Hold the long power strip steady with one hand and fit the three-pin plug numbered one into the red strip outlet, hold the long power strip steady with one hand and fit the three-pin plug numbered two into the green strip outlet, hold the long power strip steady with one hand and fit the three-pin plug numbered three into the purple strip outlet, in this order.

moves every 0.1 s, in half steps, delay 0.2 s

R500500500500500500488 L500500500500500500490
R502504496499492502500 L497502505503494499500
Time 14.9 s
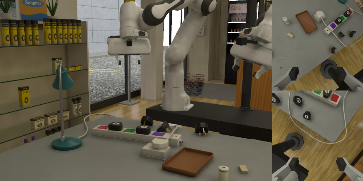C510 R496538615501595470400501498080e589458697 L595536516449586491456483588080e717459575

R505508491499482506500 L494504512507482495500
R509516487500466513500 L486510524511466492500
R513522480499448520500 L478514534515452488500
R515528474499438524500 L469522538518442487500
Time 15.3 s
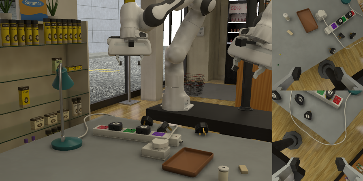C510 R496539613501595470401497488068e588457697 L594537517452587489447481582070e715458577

R516530472499438524500 L461526536517438488500
R519530471499438524500 L453532535517438493500
R518530473499438524500 L445534528518438496500
R516532472501438525500e469494495 L435540523521442497500
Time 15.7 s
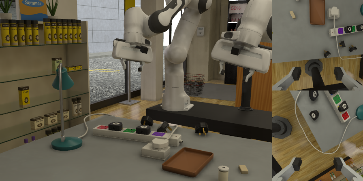C510 R500545608498595469420480444068e582455699 L587542526467593483415478547070e699454590

R516532472501438525500e466494492 L422548517521444502500
R517532471502438523500 L412558505523450503500
R516532472503438524500 L407564498526456506500
R518534469503438526500 L406564491529458510500
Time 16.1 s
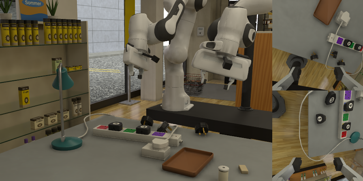C510 R504552601495595468461469413068e574454698 L571552530475596486403474500070e671459608

R519536471503438526500 L407560489529456510500
R516536472503438524500 L409556490529452508500
R517538471503438524500 L415554491530450506500
R517538471503440524500 L420548489530446506500
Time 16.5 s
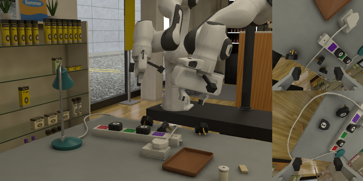C510 R507560595492594468513469406068e563453696 L550566529473596498412474461070e648476607

R517540471503442524500 L426542492529446504500e455576468
R517542471504442522500 L432536492529446501500
R517550471504440522500 L439534492525448499500
R520552470504442522500 L455524491520458501500
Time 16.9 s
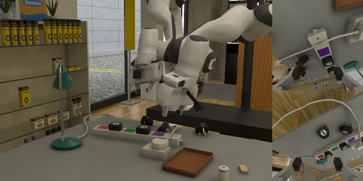C510 R511568588489594468560480422068e545455694 L533577528471595509437487423070e635493600

R518554473504446522500 L469512495513472502500
R514546478504458518500 L482502495506486501500
R510534485502474510500 L493498496
R505518491500486504500
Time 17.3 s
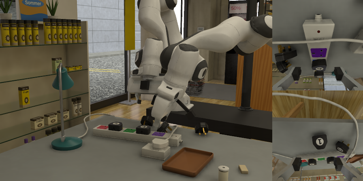C510 R515580582487593467589496455068e532462686 L524583527469594513462500408070e631506593

R503508499
R500502500
hold
hold
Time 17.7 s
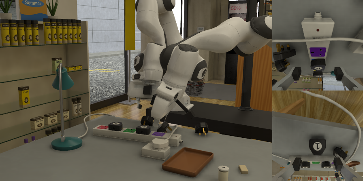C510 R516584580487593466593500464068e529465682 L524583527468594513462500408070e631507592

hold
R499512497 L498512499
R496528494 L496528500
R496540491 L495542502
R496542494 L494544504500498500500
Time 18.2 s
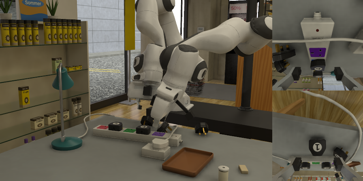C510 R516585580487593466593500464068e529466681 L523584527468594513462500408070e631507592

R499538493 L492538503
R498532495 L496532500
R499520497 L497520501
R500510500 L499512502
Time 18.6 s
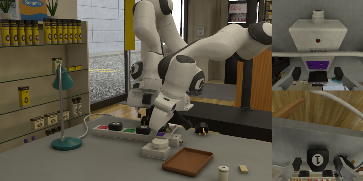C510 R515594578487593466593500464068e526471675 L522593527469594513463500407070e629513591

R498504499
L498500499
hold
R500500500500500500460 L500500500500500500460
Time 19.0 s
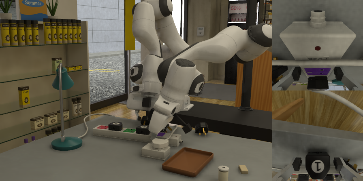C510 R515596578487593466593500464068e525473673 L522596527468594513463500407070e629514590

R501500498500500500460 L500500500500500500460
R501502498500500500460 L500502500500500500460
L500502500
L500500500500500500460
R500498500500500500460 L500500500500500500490
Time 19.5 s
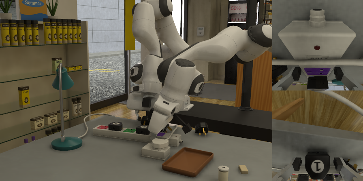C510 R515597578487593466593500464068e525473673 L522596527468594513463500407062e629515590

R500498500500500500490 L500500500500500500490
R500500500500500500490 L500500500500500500490
R500500500500500500490
hold
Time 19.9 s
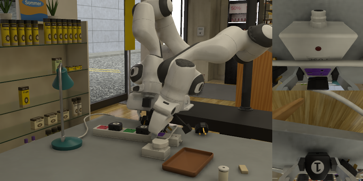C510 R515597578487593466593500464049e525473673 L522596527468594513463500407055e629515590

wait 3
R498480499501498503500
R496454498502492505500
R487430491502474510500
R479424485505456516500
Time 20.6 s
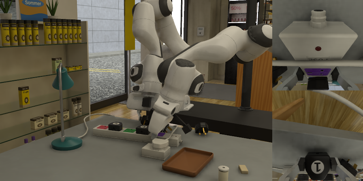C510 R515595578487593466593500464049e525472673 L521596527469594513463500407055e629515590

R470434480507446522500
R472450477506442523500e478498525
R467466477506442523500
R467474477506440523500
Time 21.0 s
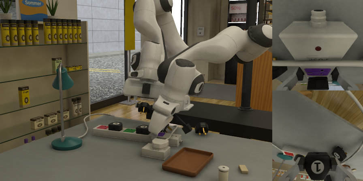C510 R511580575486593466599513494049e526467682 L522596527468594513463500407055e629515590

R470478476506438523500
R467482477508440524500
R467486477507440526500
R469490477505440525500
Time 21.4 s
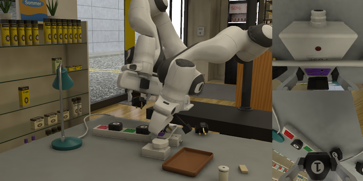C510 R504573570486592464586529541049e519469685 L522596527468594513463500407055e629515590

R469492477505440525500
R467494477507440526500
R467496477507440526500 L500500500
R467496477507442526500e467530499
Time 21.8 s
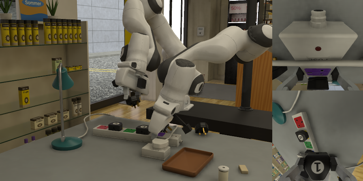C510 R497571565485592463551540577049e513474686 L522596527468594513463500407055e629515590

R467498477507442526500
R467500477509440527500
R467502477508440529500
R466504474506442528500
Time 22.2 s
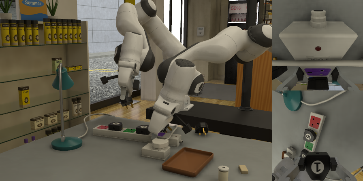C510 R489570559484591462502539592049e506480685 L522596527468594513463500407055e629515590

R466508474507442526500
R465512476509440527500
R463518475508442529500
R463522472508444529500e479548485
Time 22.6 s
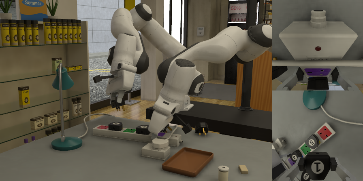C510 R482571554484590460452528583049e501488683 L522596527468594513463500407055e629515590

R464528473507446526500
R467532477506454523500
R475528483503468517500
R485520490502480510500
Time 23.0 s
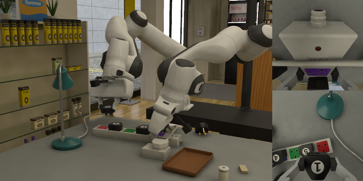C510 R473576548483590459416509554049e496498680 L522596527468594513463500407055e629515590

R494508495
R499502497 L500500500
hold
R499500502500500500500
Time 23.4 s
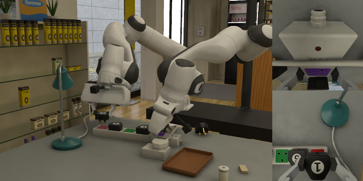C510 R470581545483589458408500538049e495504677 L522596527468594513463500407055e629515590

R500500500
R500504500
R499508502
R499510502499500502500
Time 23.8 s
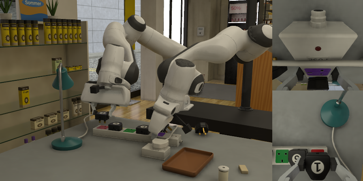C510 R469581545482589458408500538049e495504677 L522596527468594513463500407055e629515590

R500510500
R501510498
R500510500
R500508500
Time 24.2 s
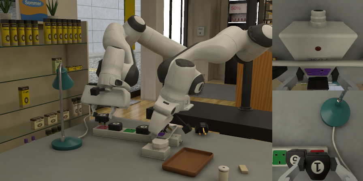C510 R469583545482589458408499539049e495504677 L522596527468594513463500407055e629515590

R500508500
R500510500
R500512500
R498512499
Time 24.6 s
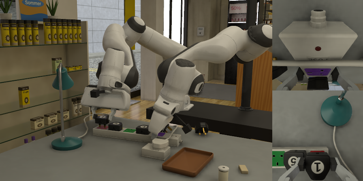C510 R469585545482589458408500538049e494505676 L522596527468594513463500407055e629515590

R500510500
R499510502
hold
hold
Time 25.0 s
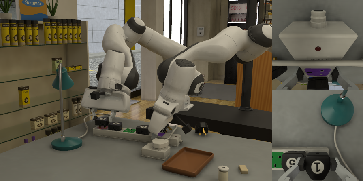C510 R469587545482589458408499538049e494506676 L521596527468594513463500407055e629515590

R500500500
hold
hold
hold
R500500500500500500510
R500500500500500500509
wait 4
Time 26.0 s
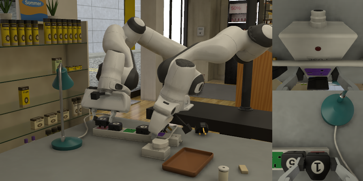C510 R469587545482589458408499538058e494506676 L522596527468594513463500407055e629515590

R500496500
R499486502
R500478504
R502482505500498500500
R503490504
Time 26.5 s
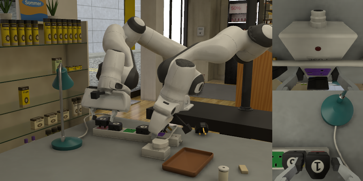C510 R469585545482589458408499539058e494505676 L522596527468594513463500407055e629515590

hold
R500498500
hold
R500500500501500498460
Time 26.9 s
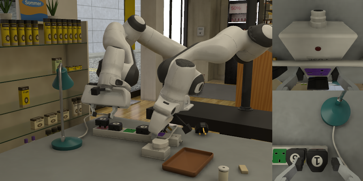C510 R470583546482589457407499538058e495503677 L522596527468594513463500407055e629515590

R500500500501500498460
R500500500500500500460
R500500500
R500500500500500500464
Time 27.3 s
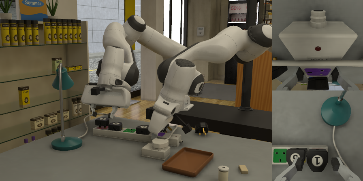C510 R470583546483589458407500538058e494504677 L522596527468594513463500407055e629515590

hold
hold
hold
R500502500
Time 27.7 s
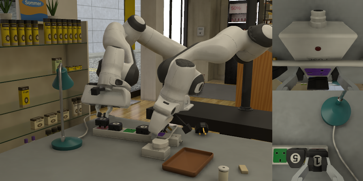C510 R470583546483589458407500538016e494504677 L522596527468594513463500407055e629515590

R500508500
R500514500
R500518500
R501524503
R500532504
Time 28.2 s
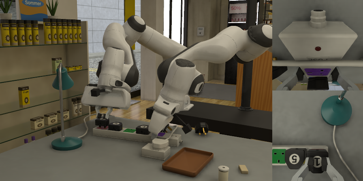C510 R470584546483589458407500538016e494504677 L522596527468594513463500407055e629515590

R502538505
R502542505
R502542505
R501544507
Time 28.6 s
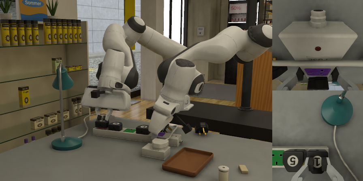C510 R470586546482588457407500538016e494505676 L522596527468594513463500407055e629515590

R501546507
hold
hold
R498502499500500500500
